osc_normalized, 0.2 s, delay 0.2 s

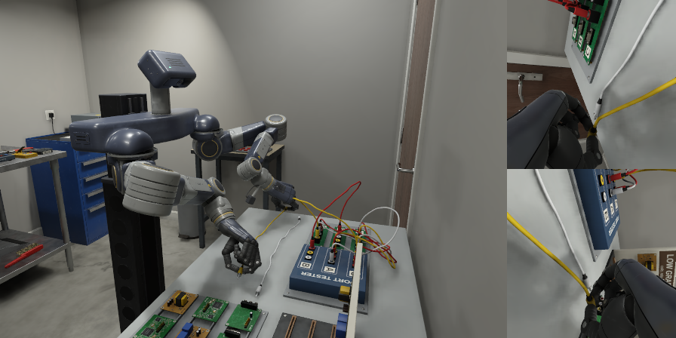R 398 -233 34, 8 -60 -80, 99 13 0, 0, tips 17 37 106, 19 59 108, 6 44 67, -10 40 60, -20 38 54. L 399 240 34, -2 60 -80, -100 1 3, 0, tips 17 -36 106, 19 -58 108, 7 -45 63, -10 -43 56, -21 -38 53. Base. Camera 685 -917 508, -33 91 -26, 94 34 0

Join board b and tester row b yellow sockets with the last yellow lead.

[0.029, 0.067, 0.153, 0.216, 0.031, -0.011, 1.00, 0.000, 0.000, 0.000, 0.000, 0.000, 0.000, 0.000, 0.000, 0.000, 0.000, 0.000, 0.000, 0.000, 0.000, 0.000, 0.059, -0.077, 0.151, -0.216, 0.040, -0.037, 0.99, 0.000, 0.000, 0.000, 0.000, 0.000, 0.000, 0.000, 0.000, 0.000, 0.000, 0.000, 0.000, 0.000, 0.000, 0.000, 0.000, 0.000, 0.000]
